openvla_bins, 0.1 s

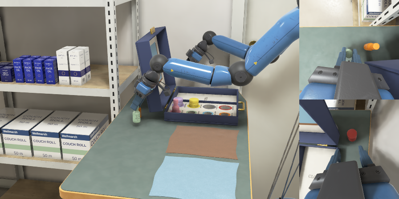R 183 -156 2071, -60 76 25, -4 -33 94, 58. L -59 26 1631, -44 76 49, 42 -31 85, 22. Base. Camera 661, -2 -94 -33

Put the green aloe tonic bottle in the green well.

128 128 128 128 128 128 157 130 120 125 128 128 128 52 128 128 128
